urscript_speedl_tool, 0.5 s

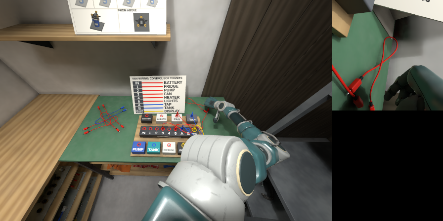R 353 655 619, 40 72 57, -81 0 58, 13, tips 15 27 124, 15 67 126, 7 44 75, -10 41 66, -22 39 60. Base. Head -54 49. Camera 1521, 0 76 65, 100 0 0

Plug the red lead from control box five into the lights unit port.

speedl(in_tool([0.040, -0.002, 0.039, -0.19, -0.17, -0.17]), a=5)
rq_move(221)
set_thumb([0.000, 0.000, 0.000])
set_index([0.000, 0.000, 0.000])
set_middle([0.000, 0.000, 0.000])
set_ring([0.000, 0.000, 0.000])
set_little([0.000, 0.000, 0.000])
set_base([0.000, 0.000, 0.000])
set_head([0.00, 0.00])
